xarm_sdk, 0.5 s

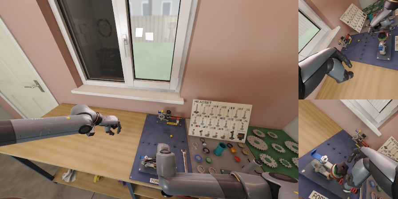R 420 -10 121, 0 0 -100, 100 -2 0, 23, tips 18 19 108, 26 73 108, 6 44 75, -13 40 67. L 468 265 233, 1 -1 -100, -73 68 -1, 3, tips 17 -32 123, 25 -60 125, 6 -44 75, -13 -40 66. Base. Camera 135 11 728, 81 12 -58, 15 -99 0
right.set_servo_cartesian([419.7, -9.6, 121.1, 179.7, -0.3, 89.0])
right.set_gripper_position(206)
right.move_thumb(17.6, 18.6, 107.5)
right.move_index(26.4, 72.8, 108.4)
right.move_middle(5.6, 43.8, 74.8)
right.move_ring(-13.1, 40.1, 66.6)
left.set_servo_cartesian([468.1, 265.2, 233.1, -179.5, 0.0, -133.0])
left.set_gripper_position(28)
left.move_thumb(17.0, -32.4, 123.2)
left.move_index(24.7, -60.2, 124.6)
left.move_middle(5.6, -43.9, 74.6)
left.move_ring(-13.1, -40.0, 66.4)
base.move(0.0, 0.0, 0.0)

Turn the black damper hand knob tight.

right.set_servo_cartesian([394.1, 29.7, 121.0, 179.7, -0.2, 89.0])
right.set_gripper_position(204)
right.move_thumb(18.6, 19.2, 107.5)
right.move_index(26.4, 73.8, 109.4)
right.move_middle(5.6, 43.8, 74.9)
right.move_ring(-13.2, 39.8, 67.0)
left.set_servo_cartesian([468.6, 267.4, 231.8, -179.5, -0.2, -133.0])
left.set_gripper_position(33)
left.move_thumb(17.1, -32.8, 123.4)
left.move_index(25.1, -60.2, 124.7)
left.move_middle(5.6, -43.9, 74.7)
left.move_ring(-13.2, -40.2, 66.1)
base.move(-0.1, 0.0, 0.0)
